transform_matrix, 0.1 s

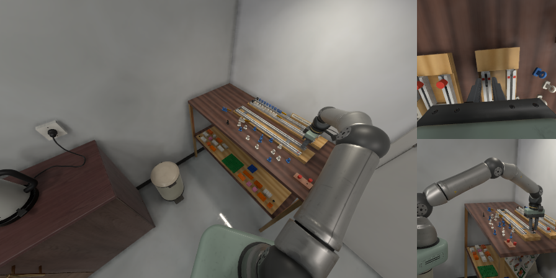R 679 -223 872, 0 0 -100, -81 59 0, 22. Base. Camera 8 171 1544, 63 18 -75, 27 -96 0
matrix: -0.591 -0.807 0.001 0.679 -0.807 0.591 -0.003 -0.223 0.002 -0.002 -1.000 0.872; gripper: 0.022
base: 0.000 0.000 0.000

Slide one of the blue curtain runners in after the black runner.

matrix: -0.605 -0.796 0.001 0.679 -0.796 0.605 -0.003 -0.223 0.002 -0.002 -1.000 0.884
